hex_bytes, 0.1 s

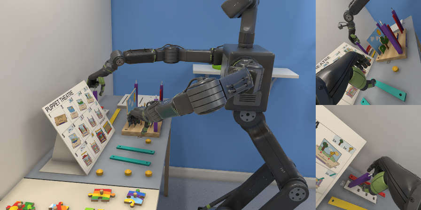R -319 431 1438, -9 100 1, -99 -9 11, 26, tips 15 18 124, 15 75 126, 7 43 74, -10 41 66, -22 39 60. L -64 491 1141, -21 90 37, 43 43 -79, 45, tips 15 -17 124, 21 -77 125, 4 -77 125, -12 -78 122, -27 -79 109. Base. Camera 1413, 1 32 95, 100 -2 0

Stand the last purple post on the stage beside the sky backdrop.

80380080D800800800BA580080080080080080080080080080080080080080080080080080080080080086E800800800800800800800800800800800800800800800800800800
